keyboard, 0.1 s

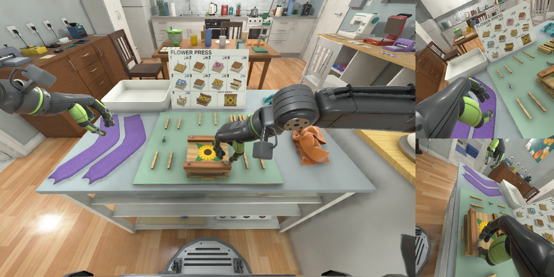R 58 337 252, 1 100 -1, -85 1 52, 16, tips 15 31 124, 24 62 126, 7 63 125, -10 40 66, -22 39 59. L -310 276 315, 27 96 0, 1 0 -100, 24, tips 15 -28 124, 24 -67 125, 6 -67 125, -10 -40 67, -22 -39 60. Base. Head 0 46. Camera 1258, 0 72 70, 100 0 0

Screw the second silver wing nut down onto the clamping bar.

R> q9 L> x1
